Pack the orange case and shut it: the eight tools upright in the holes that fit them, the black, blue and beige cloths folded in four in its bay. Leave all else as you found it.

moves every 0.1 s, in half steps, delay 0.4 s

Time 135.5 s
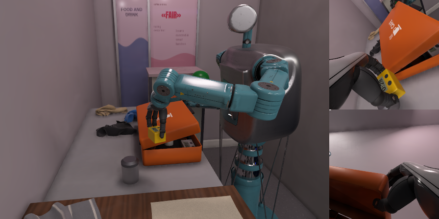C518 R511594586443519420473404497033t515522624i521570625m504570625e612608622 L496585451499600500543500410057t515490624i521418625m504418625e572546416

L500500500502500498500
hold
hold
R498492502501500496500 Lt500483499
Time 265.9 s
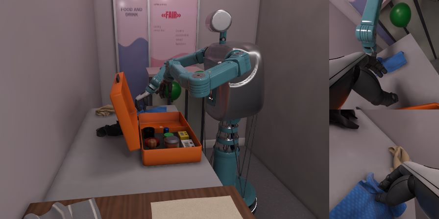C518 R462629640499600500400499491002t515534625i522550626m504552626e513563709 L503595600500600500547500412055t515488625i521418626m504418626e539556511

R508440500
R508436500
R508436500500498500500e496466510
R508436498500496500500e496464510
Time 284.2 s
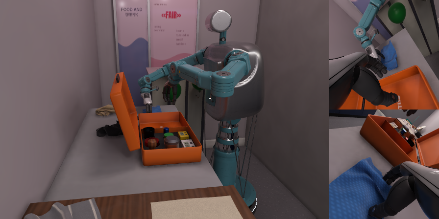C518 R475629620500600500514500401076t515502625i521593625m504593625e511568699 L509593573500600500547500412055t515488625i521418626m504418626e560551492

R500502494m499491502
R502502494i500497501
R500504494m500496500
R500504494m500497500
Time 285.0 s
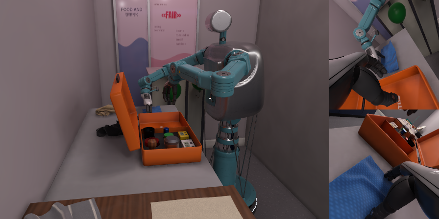C518 R476630617500600500514500401096t515489623i521604625m504605625e510568697 L509593573500600500547500412055t515488625i521418626m504418626e560551492

R500504494
Rm500501500
R500502498m500501501
hold
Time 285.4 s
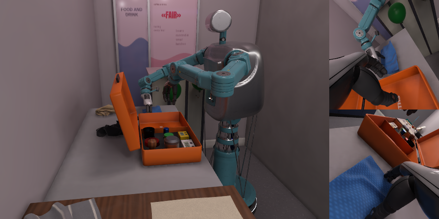C518 R476630616500600500514500401096t515489623i521604625m504603625e510569696 L509593573500600500547500412055t515488625i521418626m504418626e560551492

Rm500501501
Rm500501500
hold
hold
R500492504t500505501i500495501m500498500 L494500516500506500500t500502500i500498500m500498500
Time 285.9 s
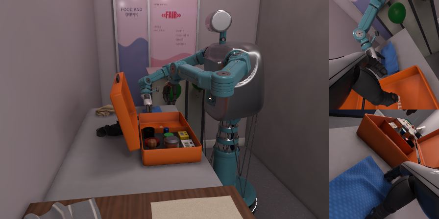C518 R476629615500600500514500401096t515489623i521604625m504604626e510569696 L509592573500600500547500412055t515488625i521418626m504418626e560551492

R500482506t500511501i500490501m500492500 L486500536500510500500t500504500i500497500m500497500
R498472510t500514501i500487501m500489500 L478502554500514500500i500497500
R498472514t500511500i500490500m500489500 L474506564500518500500
R496478518t500509500i500491500m500488500 L474510570500518500500
R494486520t500501500i500501500m500499500 L474512572500518500500
R494490524t500506500i500497500m500498500 L474512572500516500500
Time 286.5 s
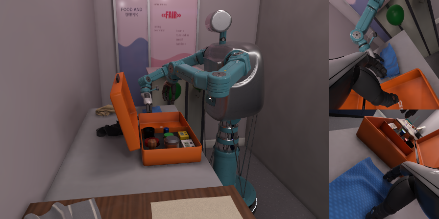C518 R476627616500600500514500401086t515497625i521596626m504600626e510568696 L507593578500600500543500410059t515490625i521416626m504416626e556552495

R494494524t500502500m500497500 L474514574500516500500
R496496524i500499500 L474516574500516502500
R496496524t500498500i500502500m500500499 L476516572500516502500e456504566
R496496520t500503500i500499500m500500499 L478520570500514500500e462504564
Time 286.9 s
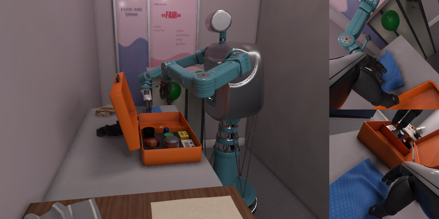C518 R475623620500600500514500401069t515506625i521589626m504590626e510566700 L502595593500600500530500405062t515492625i521415626m504415626e543555506

R496498514t500500499i500501500m500499500 L480528568500512500500
R498502508i500498499 L484538566
R498504504t500501500i500501500 L486544562
R500508502t500506500i500497500m500498500 L488550556
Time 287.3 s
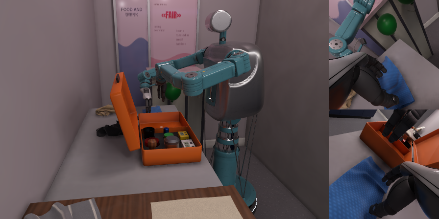C518 R474622625500600500514500401065t515508625i521588626m504587625e511565703 L496598609500600500518499402062t515492625i521415626m504415626e532557520

R500510500t500499500i500499500m500499500 L492554550
R500512500t500498500 L494558536
R500514500 L496560520
R500516500 L498556508
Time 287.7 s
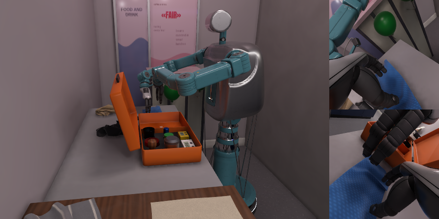C518 R474622627500600500514500401062t515509624i521587626m504586625e512565705 L493607623501600499514499401062t515492625i521415626m504415626e527561534

R500516500 L500550502
R500512500 L500540502
R500508500 L500530502e504508504
R500506500 L500518500
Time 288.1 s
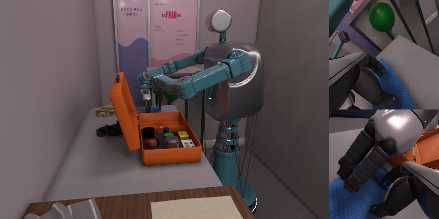C518 R474625627500600500514500401061t515509624i521585626m504585625e512566704 L492619629501600499514499401062t515492625i521415626m504415626e526567542

hold
hold
hold
L500500500
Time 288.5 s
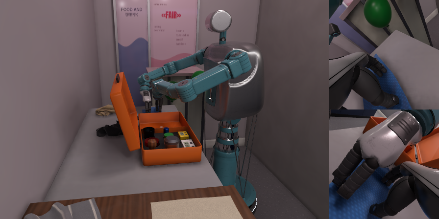C518 R474627627500600500514500401061t515509624i521585626m504585625e512567704 L492627629500600500515499401062t515492625i521415626m504415626e528571544

R500504500 L500504500
R500506500 L500506500
R500506500 L500506500
R500506500 L500506500
R500506500m500501500 L500506500
R500506500 L500506500
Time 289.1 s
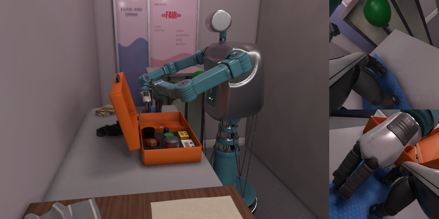C518 R474628627500600500514500401061t515509624i521585626m504585625e512568703 L492628629500600500515500401062t515492625i521415626m504415626e528571544

hold
hold
Li500499500
hold
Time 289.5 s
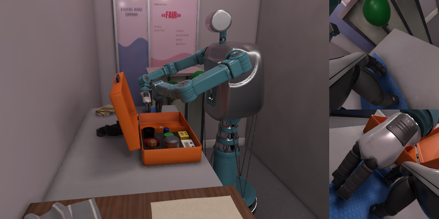C518 R474629627500600500514500401061t515509624i521585626m504585625e512568703 L492629630500600500515500401062t515492625i521415626m504415626e528572544

Rt500505500i500495500m500495500 Lt500496500i500505500m500505500
R500504500 L500504500
R500506500t500505500 Lm500505500
Rt500504500i500495500m500495501 L500504498t500497500i500505500m500505500
R500506502t500504500i500495500 L500506498t500496500i500505500m500505500
Rt500504500i500495500m500496501 Li500505500m500505500
Rt500504500i500495500m500495500 Lt500496500i500505500m500505500
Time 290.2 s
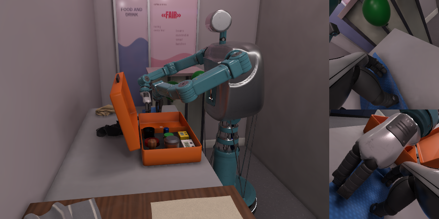C518 R474629627500600500514500401055t515511624i521582626m504582625e512568703 L492629630500600500515500401056t515490625i521418626m504418626e528572544

Rt500504500i500494500m500495500 Lt500496500i500505500m500505500
Rt500504500i500494500m500495500 Lt500495500i500506500m500505500
Rt500504500i500494500m500496501 Lt500495500i500506500m500505500
R500508502t500504500i500494500m500496501 Lt500495500i500506500m500505500
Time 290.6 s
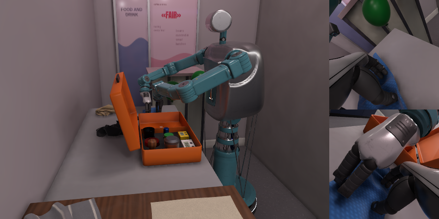C518 R474629626500600499514499401046t515516624i521577626m504578625e513569703 L492629630500600500515500401048t515486625i521423626m504423625e529572544

Rt500504500i500494500m500496501 Lt500494500i500506500m500505500
Rt500504500i500494500m500496501 Lt500494500i500506500m500505500
R500506504t500505500i500494500m500496501 L498508500t500494500i500506500m500505500
Rt500505500i500493500m500496501 Lt500493500i500506500m500505500
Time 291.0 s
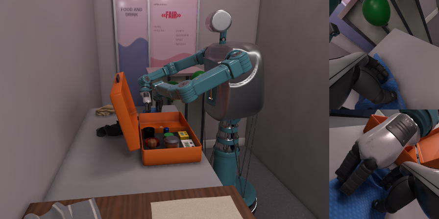C518 R474629626500600499514500401036t515520624i521570626m504572625e513569703 L492629630500600500515500401038t515482625i521429626m504429625e529572544

Rt500505500i500493499m500495500 L500506498t500493500i500506500m500505500
R500508502t500505500i500493499m500495500 Lt500493500i500506500m500505500
Rt500505500i500493500m500496501 Lt500493500i500506500m500505500
Rt500505500i500495500m500496501 Lt500493499i500507499m500505500
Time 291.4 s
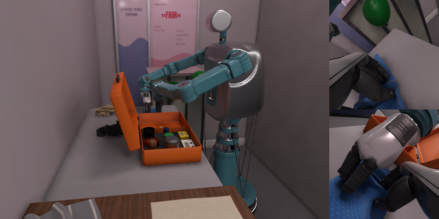C518 R474629626500600500514500401026t515524624i521563626m504567625e513569703 L492629630500600500515500401026t515477625i521436626m504435625e529572544

Rt500506500i500494500m500496501 Lt500492499i500507499m500505500
Rt500506500i500493499m500496501 Lt500492499i500507499m500505500
Rt500506500i500494499m500496501 Lm500505500
Rt500507499m500496500 Lt501493500i500506499m500506500
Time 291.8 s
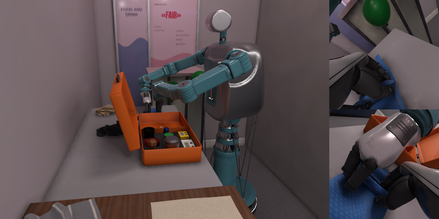C518 R474629627500600500514500401014t515529625i521556626m504560625e513569703 L492629630500600500515500401014t515470625i521442626m504441625e529572544

R500506502t500503499i500496499m500495500 Lt501498499i500502499m500506499
Ri500498499m500495500 Lt501496499i499502499m500502499
R498508502500498500500m500495500 Lt501490497i499506498m500504498
Rt500505499m500501500 Lt502485496i499507498m500504498
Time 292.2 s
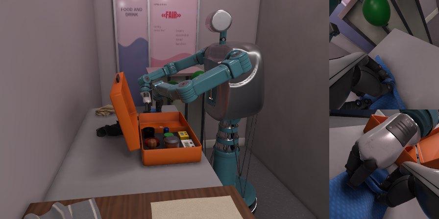C518 R474629626500600500514500401004t515533625i521551626m504554625e512568703 L492629630500600500515500401004t514465625i522447626m504446626e529572544

Rt500509498i499495499m500500499 Lt502482495i499508497m500505498
R500506502t500513497i499493498m500499499
R500506502t500515496i499491497m500498499
Rm500497499
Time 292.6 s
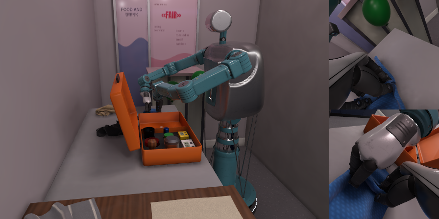C518 R474629626500600500515500401002t516532625i521550625m504549625e512568703 L492629630500600500515500401002t514466625i521450625m504449626e529572544

hold
Ri499491497 L500506500
Rm500496499
Rt500515496
hold
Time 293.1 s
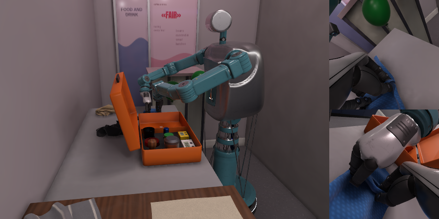C518 R474629627500600500515500401001t516534625i522549625m504550625e512568703 L492629629500600500515500401001t514465625i521449626m504449626e528572544

hold
Rt500516495
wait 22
R500492502 L500494500
R500478502 L500480500
R498462500 L498462500
R500452500 L500450500
R498446500500502500500 L500446500
R500446498 L502446500
R500446500 L500444500502500500500
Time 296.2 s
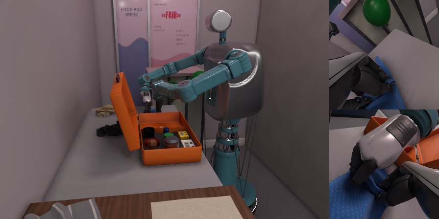C518 R474627627500600500515500401001t516534625i523549625m504550626e512568704 L492628629500600500515499401000t514464625i521449626m504449626e528571544

R500446500500500498500 L500444500
R498444500 L500444500
R498444500e492468502 L500444500
R500444500 L500446500
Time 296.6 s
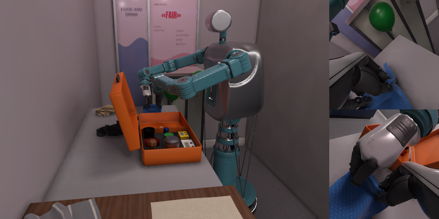C518 R474616627499600500514500401001t516534625i523549625m504550626e511563706 L492616629500600500515500401000t514464625i521449626m504449626e526566542

R500444500 L500444500e490464500
R500448500 L500448500
R500452500 L500452500
R500458500 L502458500
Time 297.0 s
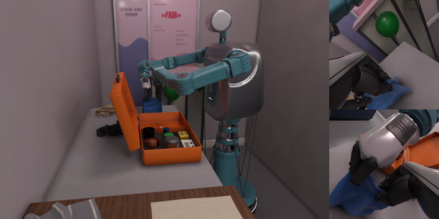C518 R473604627500600500514500401001t516534625i523549625m504550626e510557706 L492604629500600501515501401000t514464625i521449626m504449626e525561541

R500464500 L500464500
R500470498 L500472500
R500478498 L500478500
L500488500
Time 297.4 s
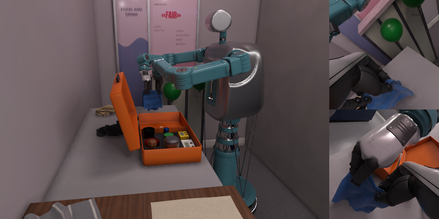C518 R474593627500600500514500401001t516534625i523549625m504550626e509552707 L492593629500600501515501401000t514464625i521449626m504449626e523554541

R498496500
hold
R500500500
L500500500
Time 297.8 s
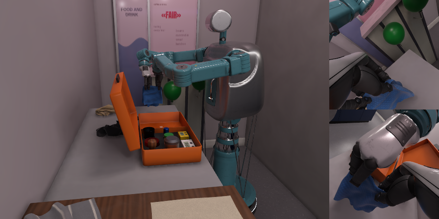C518 R474586627500600500514500401001t516534625i523549625m504550626e508549706 L492586629500600501515501401000t514464625i521449626m504449626e523551541

hold
hold
R498502502
hold
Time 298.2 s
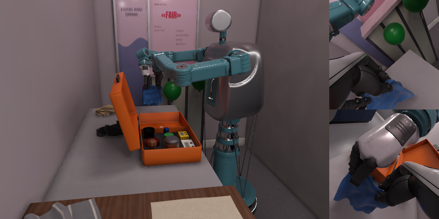C518 R474586627500600500514500401001t516534625i523549625m504550626e508549706 L492586629500600501515501401000t514464625i521449626m504449626e522551541

hold
hold
hold
hold
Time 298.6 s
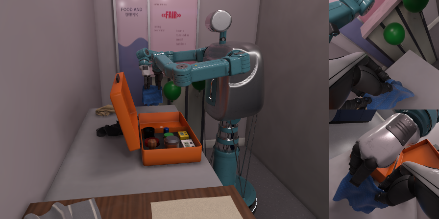C518 R473586627500600500514500401001t516534625i523549625m504550626e508549706 L492586629500600501515501401000t514464625i521449626m504449626e522551541

hold
hold
hold
hold
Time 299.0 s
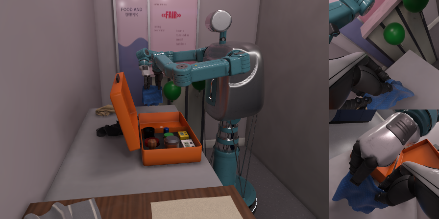C518 R473586627500600500514500401001t516534625i523549625m504550626e508549706 L492586629500600501515501401000t514464625i521449626m504449626e522551541

hold
R506504490 L506506492
R514510480 L514510482
R520516472 L520516472
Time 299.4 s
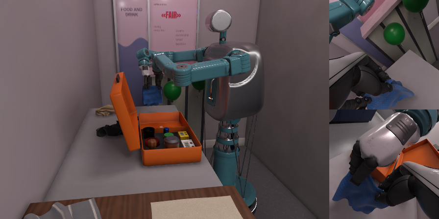C518 R473586627500600500514500401001t516534625i523549625m504550626e508549706 L492586629500600501515501401000t514464625i521449626m504449626e522551541

R524518468 L524518466
R526520464 L526520464
R528520462e494504484 L526520462
R526520462 L526520462
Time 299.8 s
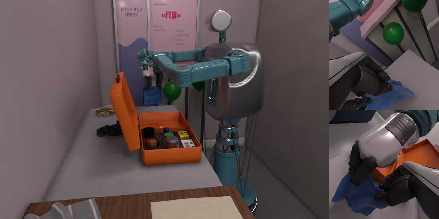C518 R475587625500600500514500401001t516534625i523549625m504550626e508550706 L493587628500600501515501401000t514464625i521449626m504449626e523552539

R526520462 L526522462
R526522460 L526522462e522504460
R526520460 L526520462
R524518460 L524518460
